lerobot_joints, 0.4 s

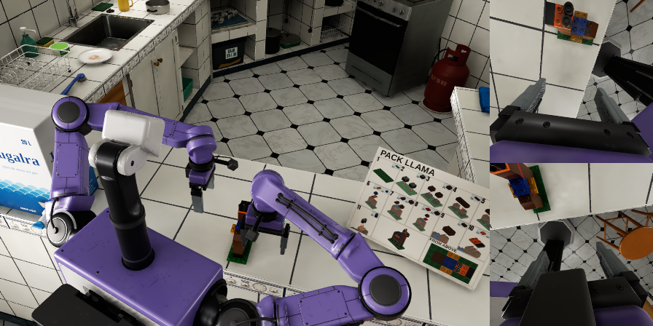R joints 122 58 85 133 -24 -116 98, 330 -160 211, 0 0 -100, 29 -96 0, 94. L joints 139 32 63 115 100 93 -32, 395 80 211, 0 0 -100, -96 -29 0, 94. Torso joints 782. Base. Camera -303 -459 1084, 66 38 -65, 51 -86 2
{"right_j1.pos": 122.1, "right_j2.pos": 57.8, "right_j3.pos": 85.1, "right_j4.pos": 133.4, "right_j5.pos": -23.8, "right_j6.pos": -115.9, "right_j7.pos": 97.6, "right_grip.pos": 99, "left_j1.pos": 138.9, "left_j2.pos": 32.1, "left_j3.pos": 63.0, "left_j4.pos": 114.7, "left_j5.pos": 100.2, "left_j6.pos": 92.9, "left_j7.pos": -32.5, "left_grip.pos": 100, "t1.pos": 782.0, "forward.pos": 0.0, "left.pos": 0.0, "turn_left.pos": 0.0}

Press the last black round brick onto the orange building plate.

{"done": true}
